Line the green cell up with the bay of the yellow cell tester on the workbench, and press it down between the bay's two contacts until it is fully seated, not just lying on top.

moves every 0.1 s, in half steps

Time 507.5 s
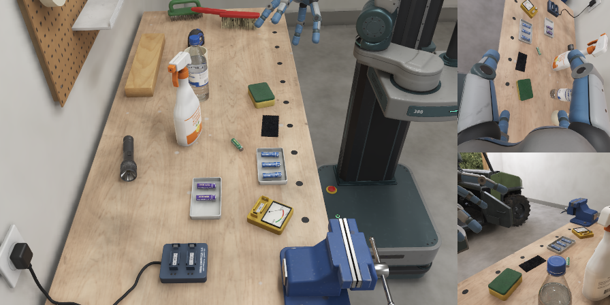C542 R541644547461573444417499556160t500407658i593500658m500593658r407500658e629590574

Rt500501500i499500500m500499500r501500500
R498502485t500505500i495500500m500495500r505500500
R494506456
R488512424500498503500t500504500i496500500m500496500r504500500
R486516400502494504500t500504501i494500502m500494502r506500502
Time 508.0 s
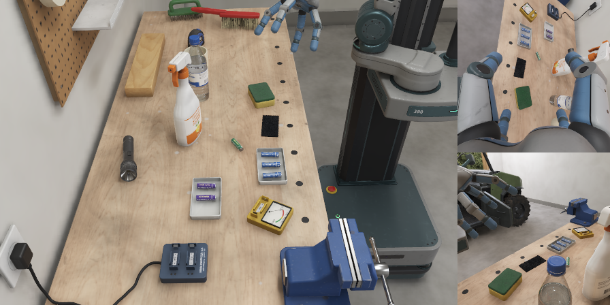C542 R539646538461573443417499556157t500412658i588500658m500588658r412500658e629591571

R485518389503490508500t500511503i483500504m500482504r518500504
R485520383503488511500t500504501i494500502m500494502r506500502
R488520383505486513500t500508501i488500502m500488502r512500502
R486522385503484514500t500494498i509500497m500510497r490500497
R486524385504482517500
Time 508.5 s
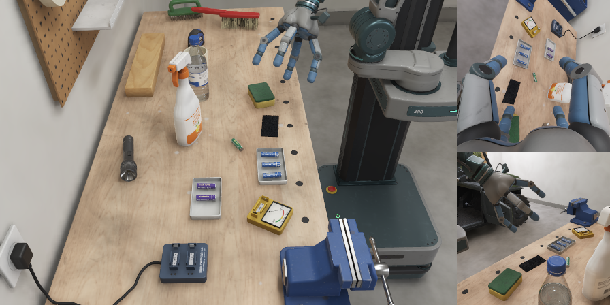C542 R535652504462571441411488544143t500418659i579500660m500580660r420500660e625591564

R486524385505482518500t500493498e465494470
R489526384507480520500e457492466
R488526386505478521500
R485528386505478521500
R486530385505478524500
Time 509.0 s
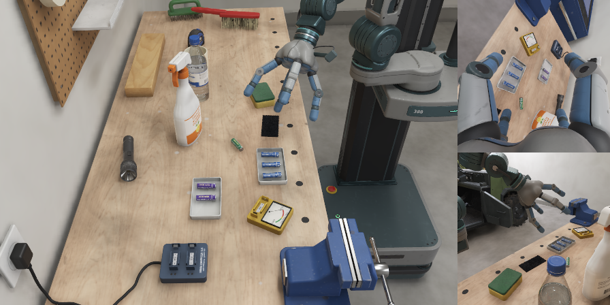C542 R531659474462568437408471524155t500413657i586500658m500587658r413500658e612589553

R486532385505478524500
R485532386505478524500
R484534387505478524500
R484536387505480524500
R482538389505482521500
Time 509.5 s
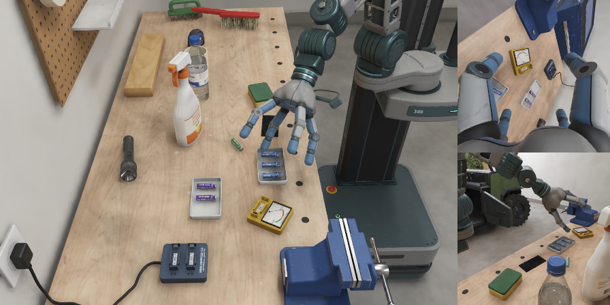C542 R526668443461564433413451504155t500413657i586500658m500587658r413500658e597590532

R480540392504484517500
R477540403502490513500
R476538416500496508500
R480532436499498504500
R484524458
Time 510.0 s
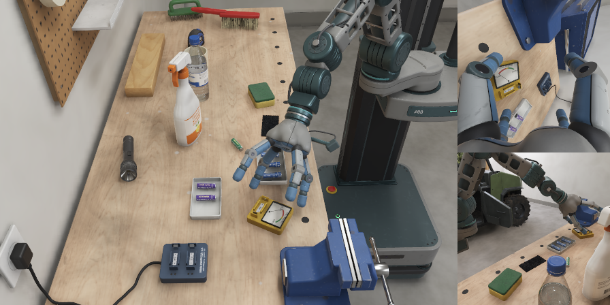C542 R521678421461562432417445497155t500413657i586500658m500587658r413500658e587598512

R486514479
hold
hold
hold
R497510492t500504500i496500500m500496500r504500500
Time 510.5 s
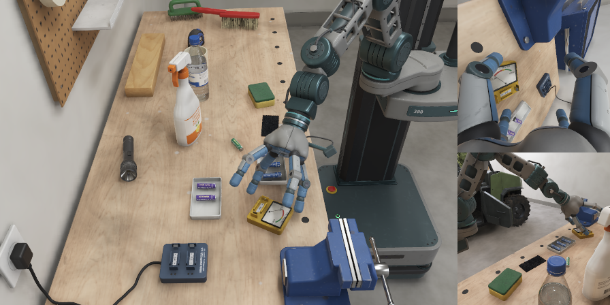C542 R520679419461561431417444497154t500413657i586500658m500587658r413500658e585600509

R492522482
R492530479t500501500i499500500m500499500r501500500
R492528485t500506502i491500502m500491502r509500502
R497522492t500501500i501500500m500501500r499500500
R498516496t500506501i492500502m500492502r508500502
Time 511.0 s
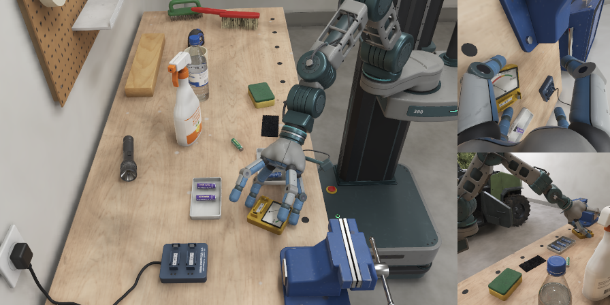C542 R518686415461561431417444497143t500419658i580500659m500581659r419500659e582604504

Rt500510501i484500502m500484502r516500502
Rt500513502i479500502m500479502r521500502
R500500500t500494498i508500497m500507497r493500497
Rt500491498r488500497
Rt500490498i516500497r487500496
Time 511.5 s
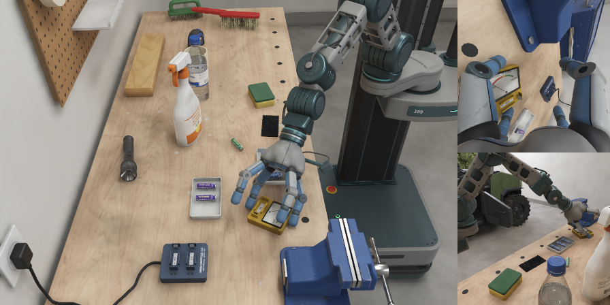C542 R518687415461561431417444497141t500418657i579500658m500578658r419500658e581604504

Rt500496499r494500498
Rt500505500i496500500m500496500r504500500
R500504500i496500500r507500501
R501506501t500506500i496500500r507500501
Rt500505500i496500500m500496500r506500500
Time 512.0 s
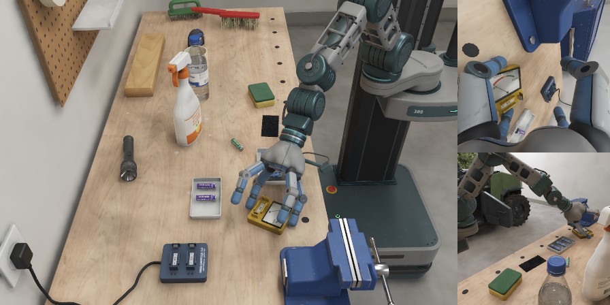C542 R518688415461561431417444497135t500422657i578500658m500577658r422500658e581604504

R506502503t500503500r503500500
R512500508t500507501i490500501m500490501r510500501
R518500513t500512501i483500501m500482501r517500501
R522500517i484500501r517500501
R523500519t500507501i494500500m500494500r511500501
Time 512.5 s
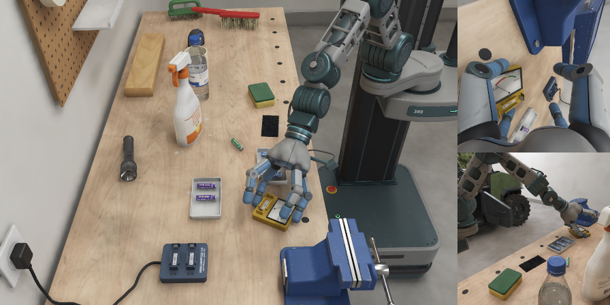C542 R522688418461561431417444497114t500427657i561500659m500560659r427500658e583603505

R522498517t500504501i504500500m500504500r507500501
R518498513t500502501i508500500m500508500r504500501
R513500509t500502501i509500500m500508500r503500501
R506500505t500501500i507500499m500507499r502500500
Ri505500499m500506499r501500500
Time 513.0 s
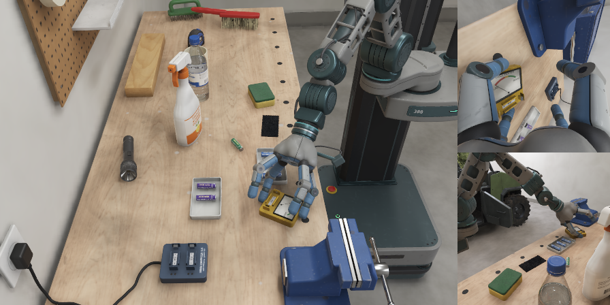C542 R526688421461561431417444497125t500426658i570500658m500569658r425500658e585600507

Rt500500499
R500500500t500501500m500502500
Rt500501500i502500500
Rt500501500i501500500r501500500
R501498501t500501500i499500500m500499500r499500500
R501494501t500498500i501500500m500502500r498500500
R500490500t500495500i504500500m500504500r496500500
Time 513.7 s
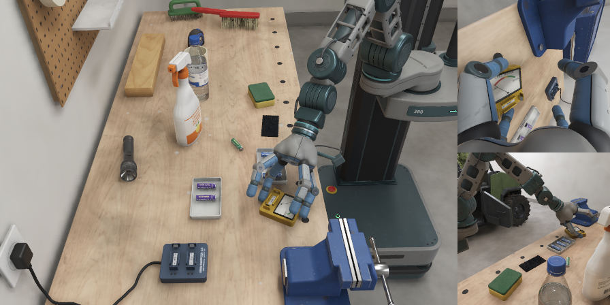C542 R526687421461561431417444497128t500425657i573500658m500572658r423500657e586600508

R502480504t500489500i511500500m500512500r490500500
R505466510t500491500i511500500m500512500r492500500e513486528
R512452522t500495500
R520444535i504500499
R521456530
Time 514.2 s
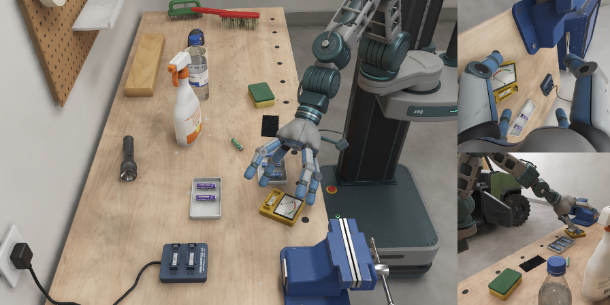C542 R527679425461561431417444498152t500414657i584500658m500585658r414500657e591595516

R511480515
hold
hold
hold
R488500525501500501500t500512500i488500500m500489499r512500500
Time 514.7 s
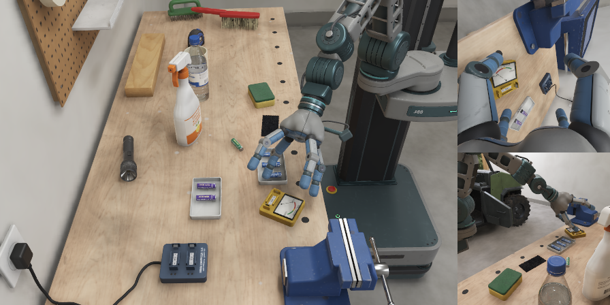C542 R529675428461561431417444497152t500414657i585500657m500585658r414500657e592594518

R475504553504498501500
R463506582511496502500t500512500i488500500m500490500r512500500
R455508597520496505500t500512500i488500500m500488500r511500500
R451510604531494504500t500512500i488500500m500488500r512500500
R451510607540494501500t500512500i488500500m500489500r511500500
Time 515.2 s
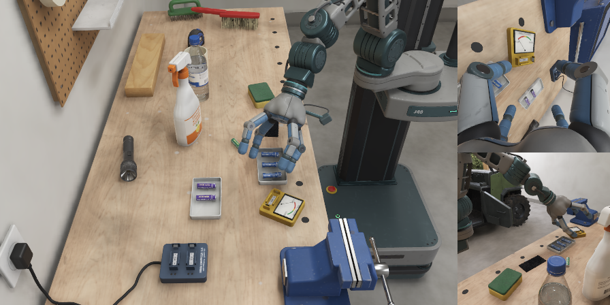C542 R520677449461570440419443486115t500434658i567500657m500568658r432500658e590593529

R449510606549492494500t500512500i488500500m500489500r511500500
R449514603559492483500t500512500i488500500m500488500r512500500
R448520596563492473500t500512500i488500500m500488500r512500500
R453524587562492465500t500512500i488500500m500488500r512500500
R461530573555492461500t500505500i488500500m500488500r512500500
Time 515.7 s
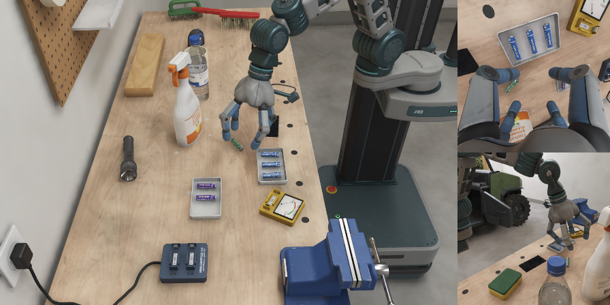C542 R507682477480596480414473456079t500453658i549500658m500551658r449500658e579598526

R470536557542494463500t500505500i495500500m500495500r505500500
R482538535523496475500t500503500i495500500m500494500r506500500
R491534516511500488500t500504499i495500499m500495499r505500499
R497520506t500509497i486500496m500485496r515500496
Rt500501500i499500500m500498500r501500500
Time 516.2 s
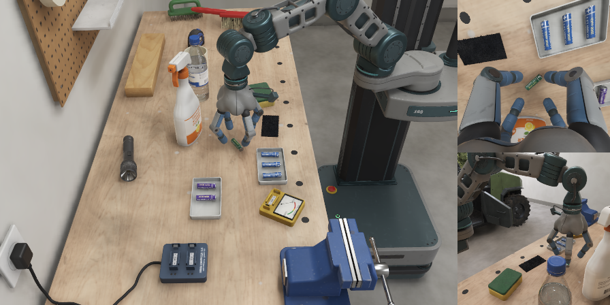C542 R503690487500600500413500450060t500461656i538500656m500540657r461500657e565609519

R500502500500500500500t500498501i503500501r498500501
hold
hold
R500514497
R500530497
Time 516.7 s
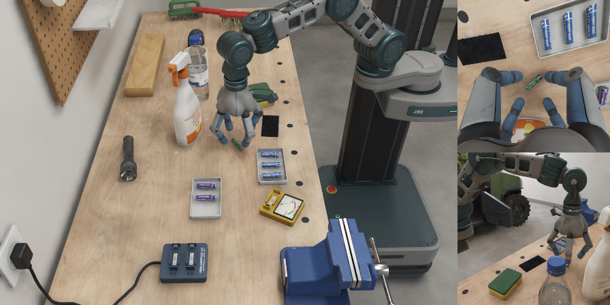C542 R503692487500600500413500450063t500459657i541500657m500541658r459500658e565610519

R499534499
R500528500
R501520501
R500514500
hold
